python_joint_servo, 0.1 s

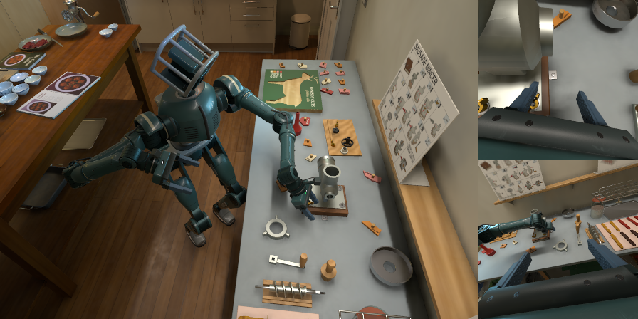R joints 97 86 -64 124 -67 51 -2, 431 -239 340, 66 64 -40, 70 -72 0, 110. L joints 85 12 -87 57 -130 81 78, 684 134 66, 49 29 -82, 50 -86 -1, 74. Torso joints 312. Base. Camera 1069 -504 1118, -55 41 -73, 63 77 -5
right.servo_j([1.695, 1.503, -1.115, 2.156, -1.178, 0.884, -0.035])
right.gripper.move(0.110)
left.servo_j([1.484, 0.201, -1.513, 0.993, -2.263, 1.422, 1.364])
left.gripper.move(0.074)
torso.move(0.312)
base.move(0.000, 0.000, 0.000)

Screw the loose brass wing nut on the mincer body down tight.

right.servo_j([1.697, 1.501, -1.114, 2.157, -1.180, 0.885, -0.031])
left.servo_j([1.517, 0.273, -1.496, 1.130, -2.249, 1.460, 1.375])
left.gripper.move(0.065)
base.move(0.000, 0.000, -0.001)
